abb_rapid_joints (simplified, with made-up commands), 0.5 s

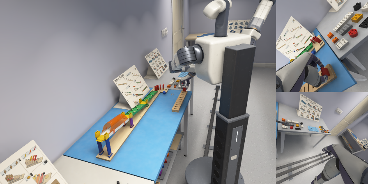R joints -7 146 -40 123 60 9 70, 409 -473 333, 0 0 -100, 100 0 0, 96, tips 15 -12 123, 21 106 124, 4 106 125, -13 107 122, -28 104 102. L joints 62 -11 -97 54 -141 99 -64, 538 -46 54, -12 12 -98, -68 -73 -1, 13, tips 15 -25 124, 16 -64 126, 6 -44 72, -10 -40 64, -21 -39 58. Torso joints 789. Base. Camera -959 860 842, 87 -26 -42, -33 -94 -9
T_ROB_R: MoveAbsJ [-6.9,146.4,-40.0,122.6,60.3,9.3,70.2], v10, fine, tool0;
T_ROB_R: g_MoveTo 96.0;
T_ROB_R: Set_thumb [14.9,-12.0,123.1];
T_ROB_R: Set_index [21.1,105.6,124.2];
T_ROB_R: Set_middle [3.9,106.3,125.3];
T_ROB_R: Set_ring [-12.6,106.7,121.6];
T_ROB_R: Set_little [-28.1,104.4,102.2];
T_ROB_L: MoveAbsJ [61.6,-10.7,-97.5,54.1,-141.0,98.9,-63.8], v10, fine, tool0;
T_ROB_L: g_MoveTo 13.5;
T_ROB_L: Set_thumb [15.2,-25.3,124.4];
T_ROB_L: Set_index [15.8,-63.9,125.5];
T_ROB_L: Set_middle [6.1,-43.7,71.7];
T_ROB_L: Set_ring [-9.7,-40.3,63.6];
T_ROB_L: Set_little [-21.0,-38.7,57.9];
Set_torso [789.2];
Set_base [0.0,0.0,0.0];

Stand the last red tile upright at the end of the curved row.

T_ROB_R: MoveAbsJ [-6.8,146.2,-39.9,122.7,60.3,9.0,70.1], v10, fine, tool0;
T_ROB_L: MoveAbsJ [67.3,-2.3,-98.4,68.1,-141.7,96.0,-73.4], v150, fine, tool0;
T_ROB_L: g_MoveTo 0.0;
T_ROB_L: Set_thumb [15.3,-35.0,122.5];
T_ROB_L: Set_index [16.5,-54.9,123.6];
T_ROB_L: Set_middle [6.2,-43.8,66.2];
T_ROB_L: Set_ring [-9.6,-40.2,58.0];
T_ROB_L: Set_little [-20.5,-39.5,53.4];
